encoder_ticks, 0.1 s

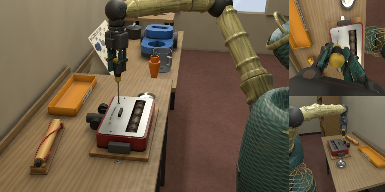R joints 154 41 42 97 133 88 153, 683 -285 203, 0 1 -100, -89 47 0, 31. Torso joints 405. Camera 432 1051 744, 9 -89 -44, -99 -11 2
3797,2511,2521,3153,3564,3053,3790,31,405

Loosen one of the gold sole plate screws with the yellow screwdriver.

3795,2511,2520,3153,3565,3054,3790,21,404
